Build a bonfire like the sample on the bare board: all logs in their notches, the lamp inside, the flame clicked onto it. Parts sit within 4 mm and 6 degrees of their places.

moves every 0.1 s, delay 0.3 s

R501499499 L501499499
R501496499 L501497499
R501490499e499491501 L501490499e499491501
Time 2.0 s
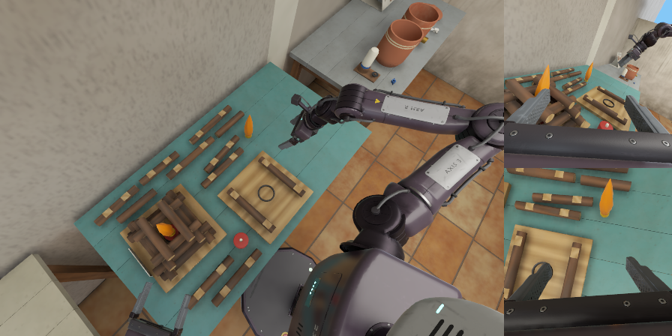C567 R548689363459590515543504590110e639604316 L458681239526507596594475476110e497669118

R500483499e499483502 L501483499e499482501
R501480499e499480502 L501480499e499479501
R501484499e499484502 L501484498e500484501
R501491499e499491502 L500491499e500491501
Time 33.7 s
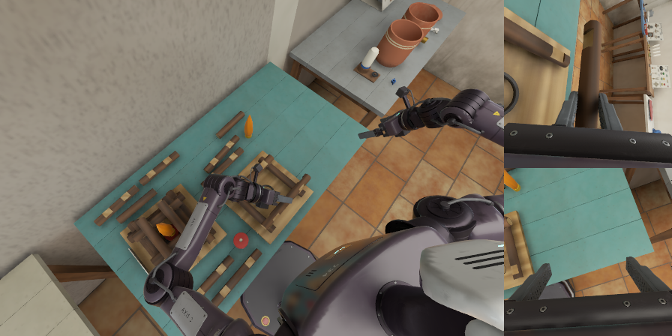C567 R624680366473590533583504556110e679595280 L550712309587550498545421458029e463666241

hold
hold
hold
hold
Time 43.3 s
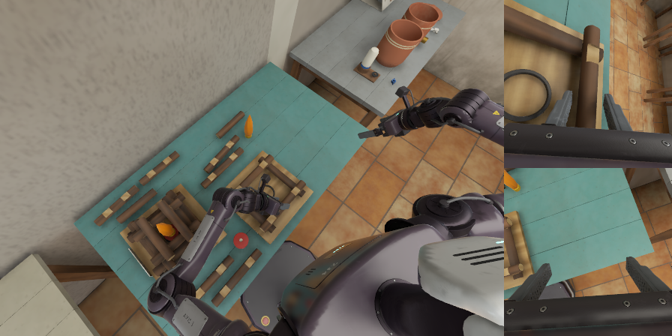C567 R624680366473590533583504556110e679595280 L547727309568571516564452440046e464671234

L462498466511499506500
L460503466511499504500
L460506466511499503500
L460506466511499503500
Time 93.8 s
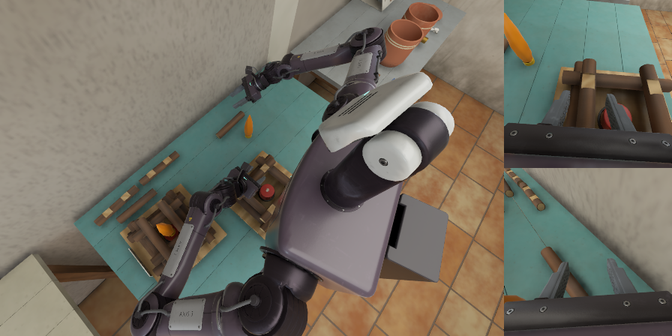C567 R494718421423561481476500597055e601628402 L523711335553562558574500433052e459663224

R460504465500491499500
R459505464500490499500
R459505464500490499500 L501500499501500500500
R460505464501491499500
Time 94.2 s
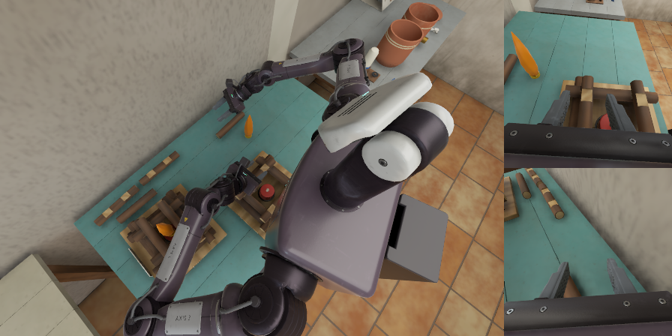C567 R477721405427562471462500593055e591639404 L523700335554559560574500433052e457660223

R461504464501491500500e457513497
R461504464501491500500
R460504465501491499500
R460505464501491499500
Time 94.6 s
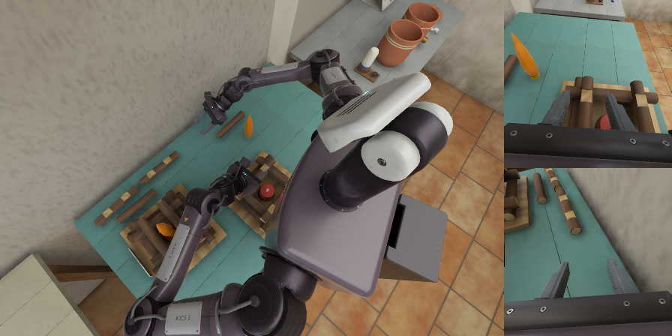C567 R459724388433563460449500586055e574648403 L523700335554559560574501433052e457661223

R460504465500491499500 L500499499
R463504466500492499500
R465503469501493500500
R475502477501494500500
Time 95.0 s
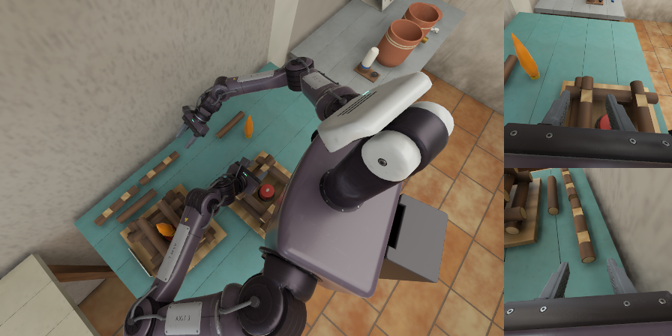C567 R441726372440563451437500578055e554653399 L523700335554559560574501433052e457661223

R484500485501496500500
R493499493
hold
R502499500
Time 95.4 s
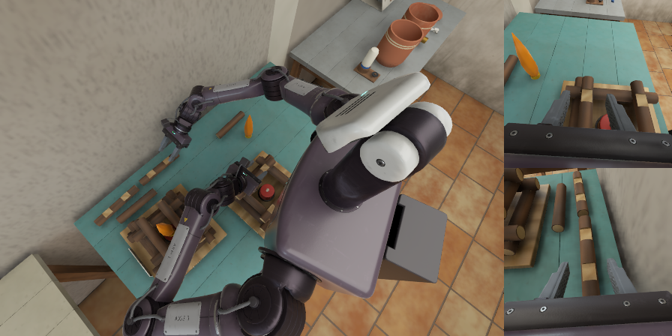C567 R427728358447564445428500570055e535653390 L523700335554559560574501433052e457661223

hold
R500501498
R497507494
R493515490
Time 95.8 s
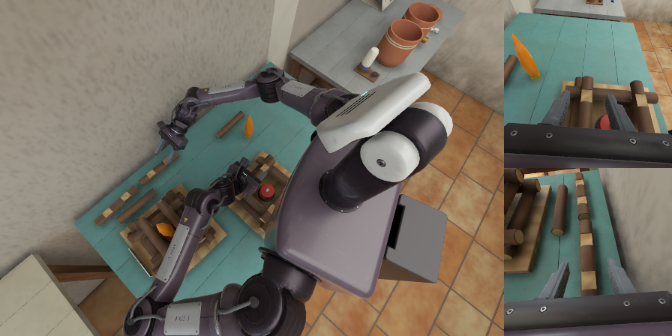C567 R425728357447564444427500569055e532653388 L523700335554559560574501433052e457661223

R489522485
R486525483500500500483
R489520487
R494511492
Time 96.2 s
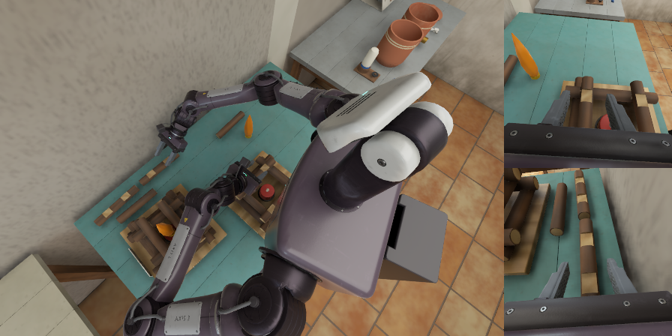C567 R423732355447564444427500569055e529655385 L523700335554559560574501433052e457661223

R499504497
R501500499
hold
R502498499500500500462
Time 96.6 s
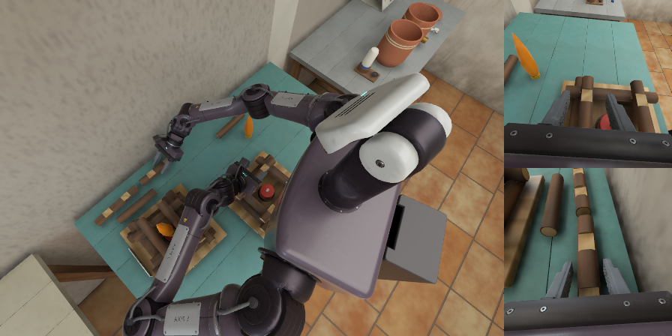C567 R418741349448564444427500569038e521658375 L523700334554559560574501433052e457661223

hold
hold
hold
hold
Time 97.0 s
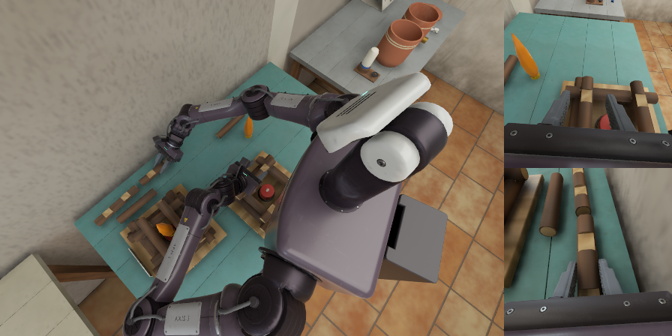C567 R418741349447564444427500569029e521658374 L523700335554559560574501433052e457661223

hold
hold
hold
R503498500
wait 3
R501495498 L495500494500497500500
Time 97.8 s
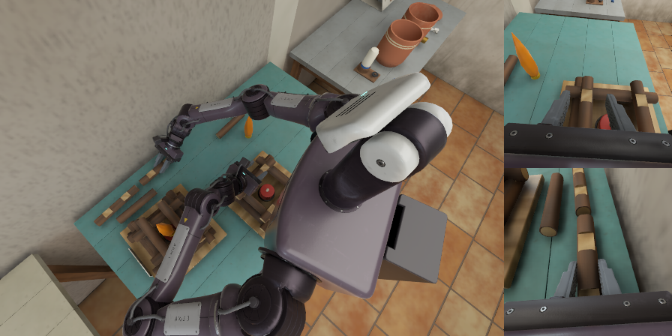C567 R418741349447564444427500569029e521658374 L523700335554559560574501433052e457661223

R502489498 L487500488500494500500
R504480495500501500500 L476499479500489500500
R507472491500502500500 L468500472500485500500
R512465484500502500500 L463500468500483500500
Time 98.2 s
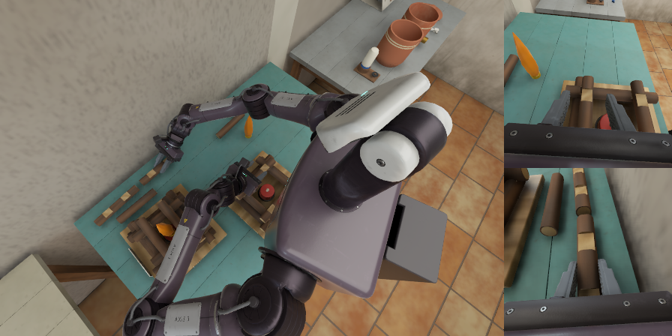C567 R418741349448564444427500569029e522658375 L522700334553559561575500434052e457660222

R516459479500503501500 L461500466500482500500
R518456476500504501500 L460501465500481500500
R518456475499505500500 L460501466500481500500
R518456474499505500500 L460500466500481500500
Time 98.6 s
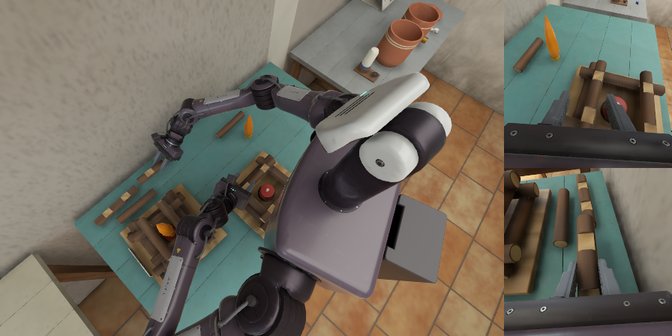C567 R421730345446565446429500571029e530656385 L509700322539559571587500451052e462654200

R518457475500504500500 L459501465500481500500
R517458476500504500500 L459501465500481500500
R515461479500504500500 L460500465500482500500
R511471484 L460501465500482500500
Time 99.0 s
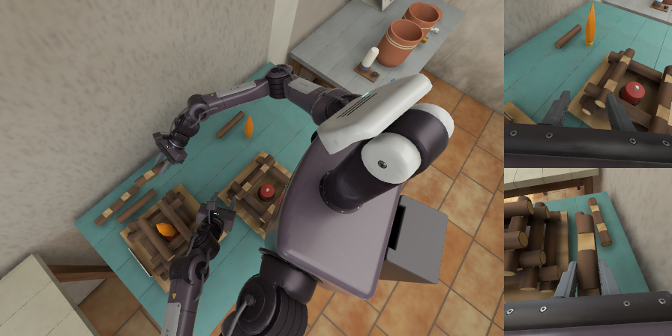C567 R429710335442564450435500576029e541653393 L491700306517559579598500479052e473639178

R507480490499501500500 L459501465500481501500
R505491495499501500500 L459501465500481500500
R502497499 L459501464500481500500e517477493
L459500463500481500500e517481494
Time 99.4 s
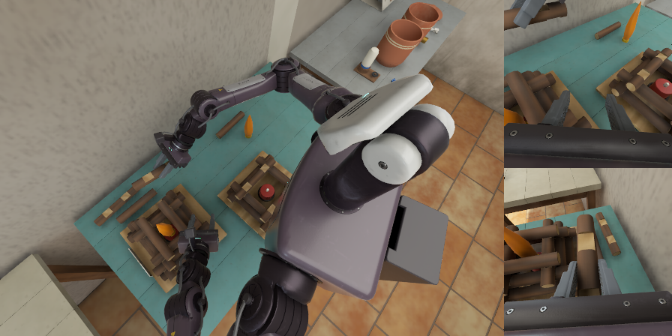C567 R436694326439564454439499579029e543650396 L473700289494559581600500507052e484622167

L460499463499481500500
L460500463499481501500
L461500463500481501500
L460500462500481500500
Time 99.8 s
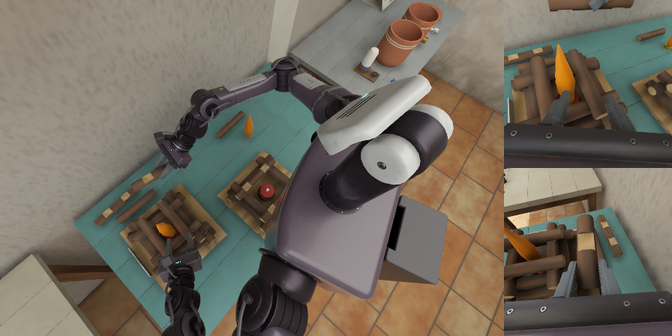C567 R436692325439564454440500580029e543650396 L455701272472559575593499536052e493610164

L460500462500481500500
L460500462500481500500
L461500462500481500500
L461499462499481500500
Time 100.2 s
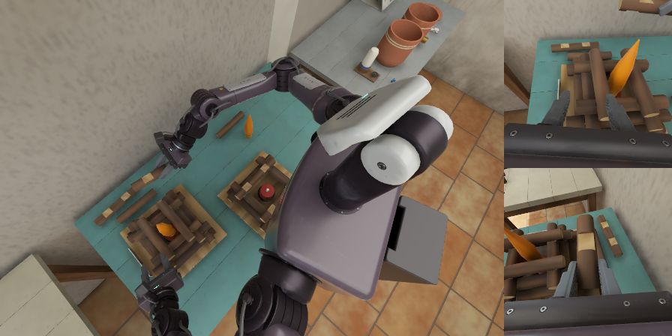C567 R436692325439564454440500580029e543650396 L437701254451560564579500561052e497604164

L462499462499481500500e501506498
L462499462500481501500
L462499461500481501500
L463500461499481500500
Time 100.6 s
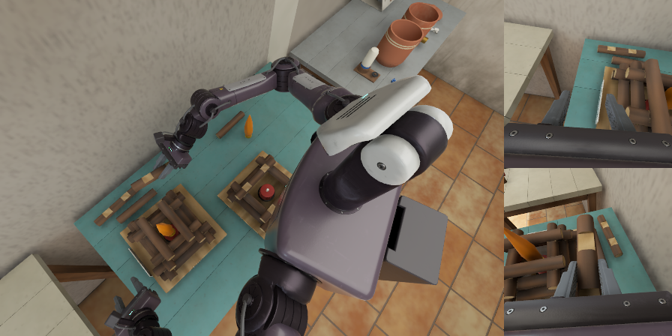C567 R436692325439564454440500580029e543650396 L420701236435560547558499581052e498603164

L462499461499481500500
L464499463500482500500
L468499466500484500500
L477499474500487500500
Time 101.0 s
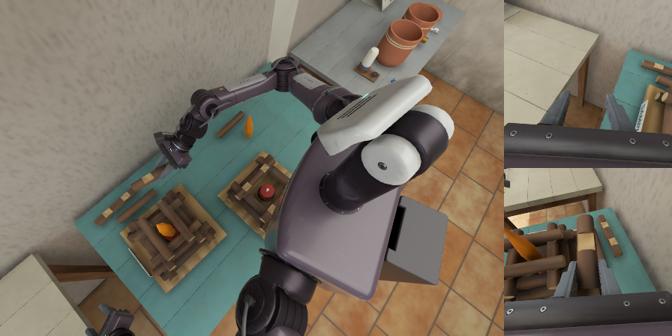C567 R436692325439564454440500580029e543649396 L403702217424560526532500595052e497606163

L486498483500491500500
L494499492
hold
hold
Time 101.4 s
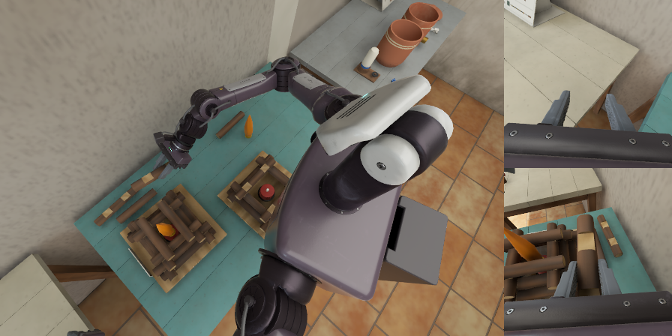C567 R436692325439564454440500580029e543649396 L389702202420560507509499600052e494610164

hold
hold
L502498501
R501499501 L502498502
L502498502
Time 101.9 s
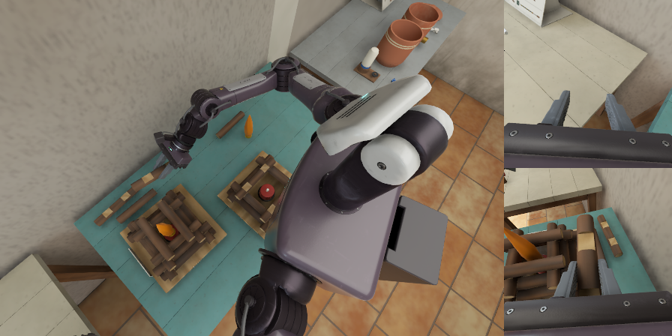C567 R436692325439564454440500580029e543649397 L387702200420560505505499600052e493611164

hold
hold
hold
B500500498
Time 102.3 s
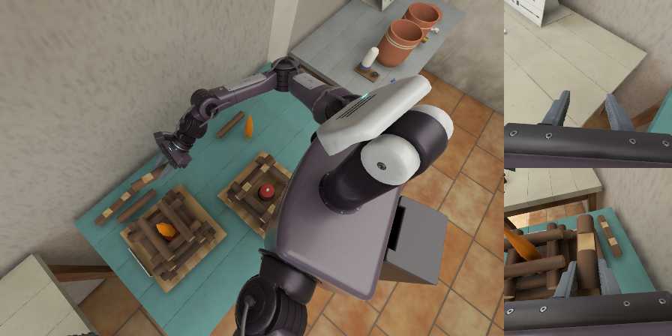C567 R436692325439564454440500580029e543649397 L387702200420560505505499600052e493611164

B498500492
B496499482
B494498473
R503499501 B493498464
B491498456
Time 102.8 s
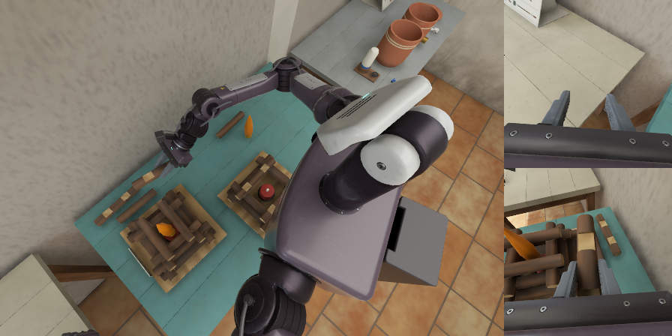C567 R437692327438564455441500581029e545649397 L386702203421560506507499600052e492611165

B490498448
B488498442
B487498436
R502499500 B486497431
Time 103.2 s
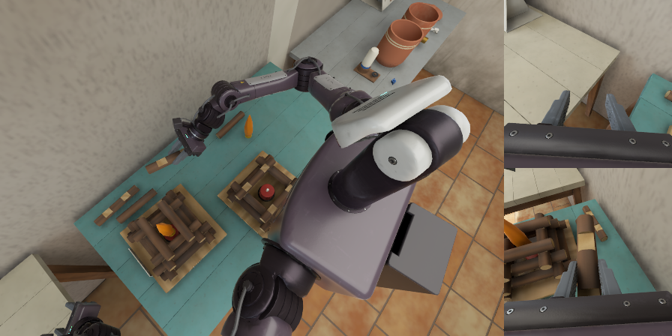C567 R448692341433564463452500587029e561649397 L383702224422560516519499598052e484611172

B485497426
B484497423
B484497422
B484497421
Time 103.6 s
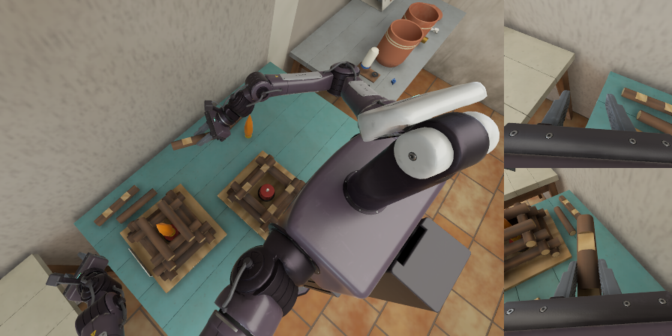C567 R470692360427564477470500595029e590649393 L382702260427560531539499592052e471611187

B484497421
B485497422
B485497425
B485497429
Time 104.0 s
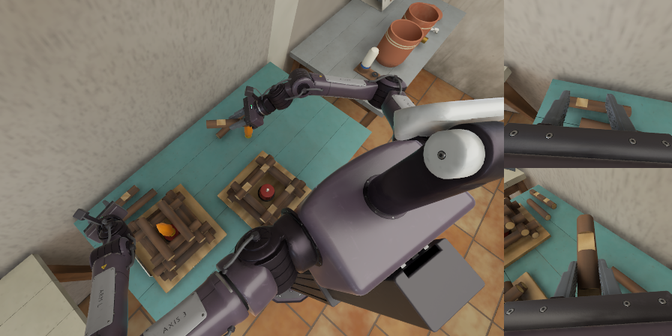C567 R500692378423564496494500600029e625649380 L390702301436560548560499580052e459611209

B486497434
B488498439
B489498445
B491498452
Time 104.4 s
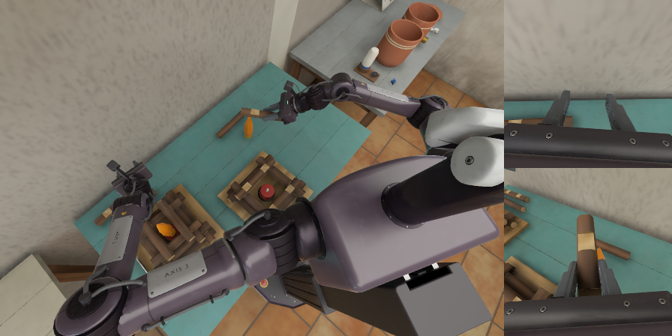C567 R532692387424564513517500599029e654649360 L407702338449560561577499564052e453611233

B492498461
B494499469
B496499478
B497499487
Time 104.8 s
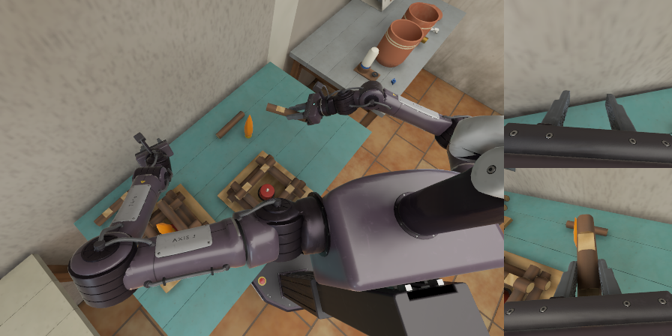C567 R555692389428564525533500594029e672649342 L424702360460560569586499551052e452611251

hold
hold
hold
hold
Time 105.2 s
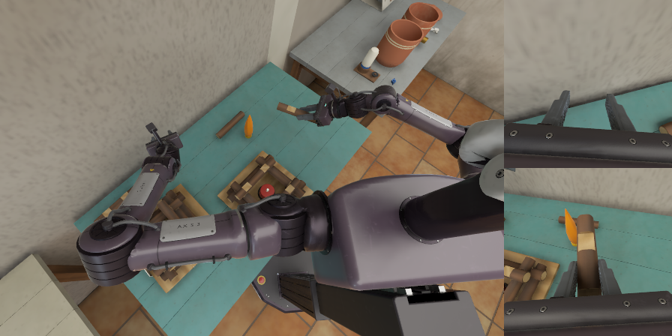C567 R563692389429564529538500592029e679649333 L431702368464560571589499546052e453611258

hold
hold
R498501492500501500500
R494504484500503500500
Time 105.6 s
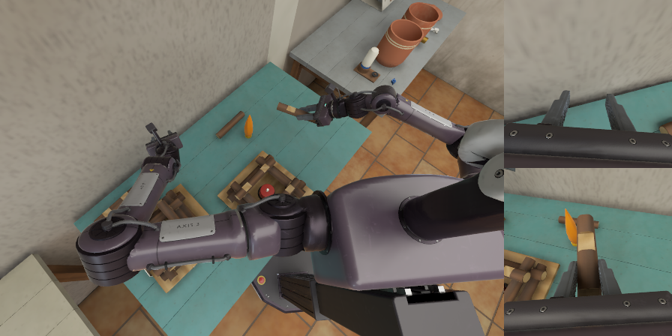C567 R563692389429564529538500592029e679649333 L431702368464560571589499546052e453611258

R489509473500505500500
R485512464500506500500
R483513457501507500500
R482513455501508501500
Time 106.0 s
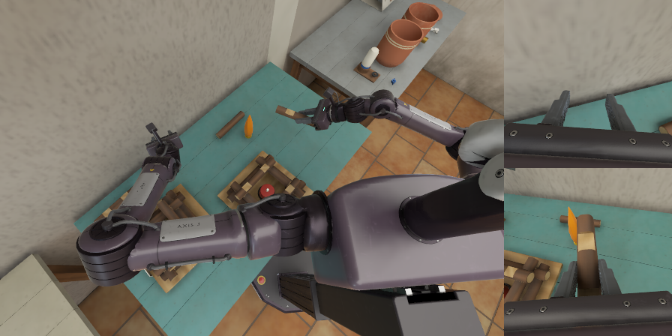C567 R561694384430564532541500591029e679651332 L431702368464560571589499546052e453611258

R481514454500508501500
R481514454500508500500
R480513454500508500500
R480512455500508500500
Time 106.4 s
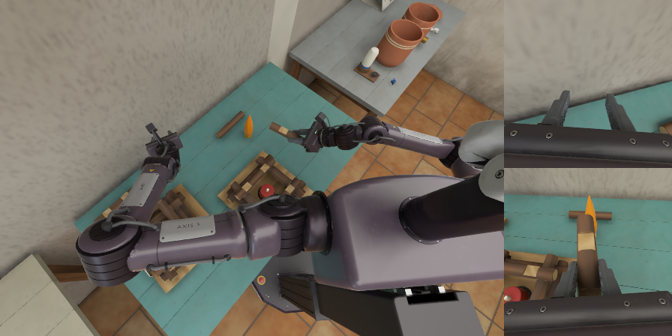C567 R554700365434564540551500586029e677658329 L431702367464560571589499546052e453611258

R482511456500508500500
R484510459500507500500
R489507470501505500500
R493504481501504500500
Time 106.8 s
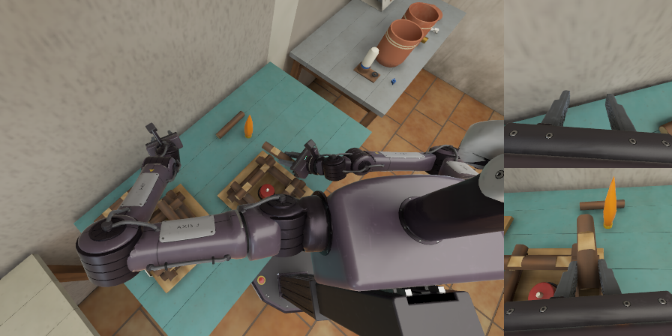C567 R545706345440564547562500579029e670667327 L431702368464560571589499546052e453611258

R497502490
hold
hold
hold
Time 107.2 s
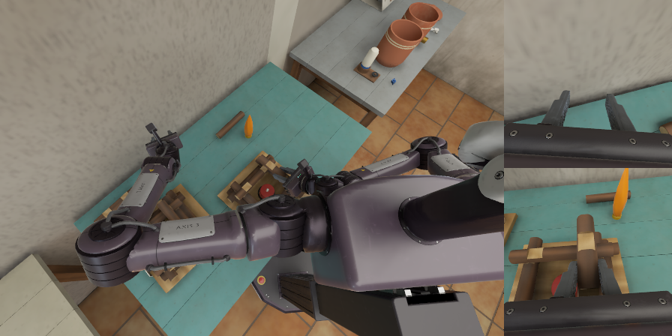C567 R541709333444564552567499574029e658665334 L431702368464560571589499546052e453611258

R501505499
R501513499499500501500
R501517499
R501517499
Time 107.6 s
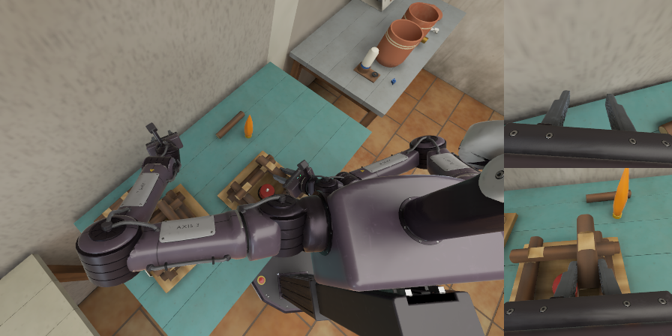C567 R541709333444564552567500574029e657665334 L431702368464560571589499546052e453611258

R501513499
R501508499
R501504498
R501502498500500500523
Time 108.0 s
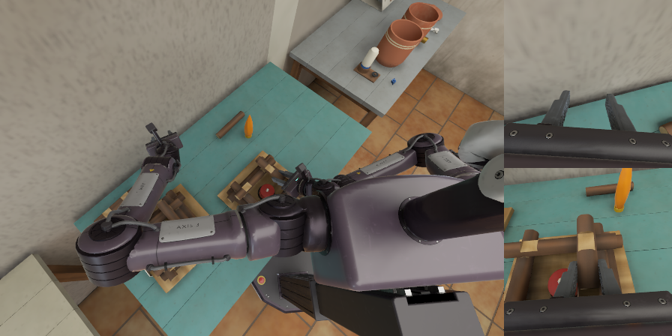C567 R541717333443564551567501574029e655664335 L431702368464560571589499546052e453611258

R501500499
hold
hold
hold
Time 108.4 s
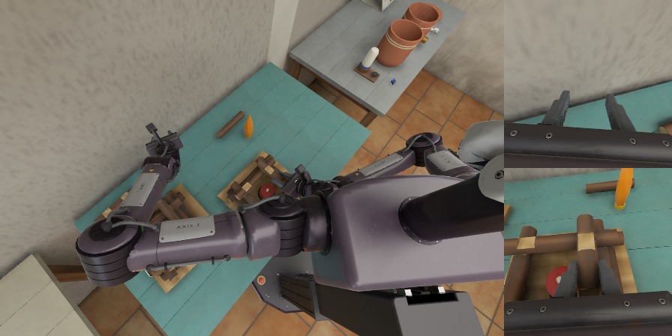C567 R541719333443564551567501574029e654664336 L431702368464560571589499546052e453611258

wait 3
R501496499 L499500497500497500494
R501491499 L495502494500494500500
R502484499 L491505491500489500500
R503478501500499500500 L488507488500485500500
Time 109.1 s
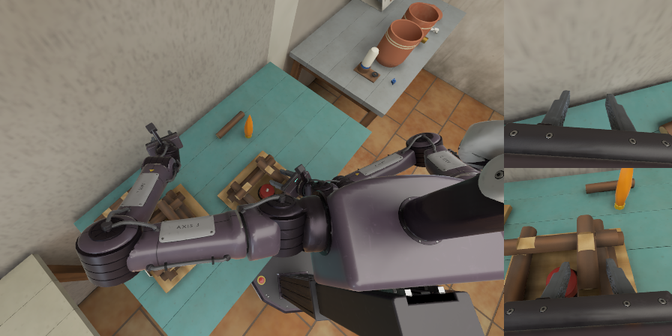C567 R541719333443564551567501574052e654664336 L431702368464560571589499546052e453611258

R509477508500497500500 L487508486499483500500
R516481517501495500500 L486508485499481500500
R524489525501492501500 L485508485500481500500
R529497532500489501500 L486509484500481500500
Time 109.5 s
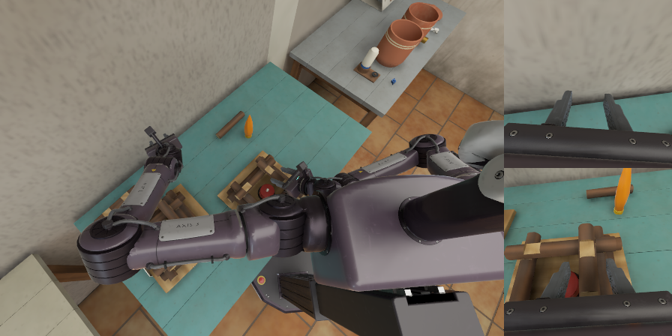C567 R541712334443564551567501574052e657665334 L427704364453561564580499559046e453612259

R532503535500488500500 L486508484499481500500
R533505536500488500500 L486508484499481500500
R533506535500488500500 L485509484500481500500
R533506535500488500500 L485509483500481500500
